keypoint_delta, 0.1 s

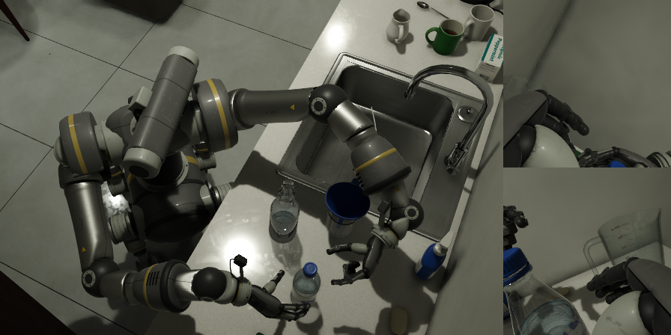R 96 1182 379, 73 47 49, 56 0 -83, 81, tips 13 -10 104, 17 87 105, 4 89 105, -10 89 102, -24 87 86. L 179 1089 402, -96 28 -6, -7 0 100, 37, tips 13 -5 104, 13 -74 106, 5 -37 62, -9 -34 56, -18 -33 50. Camera 2229, 0 86 51, 100 0 0

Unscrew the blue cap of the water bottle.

R518513515503500495497500505t500502501i500499501m500499500r500499500l500499500 L500501500500499504501499495t500500500i500500500m500500500l500500500
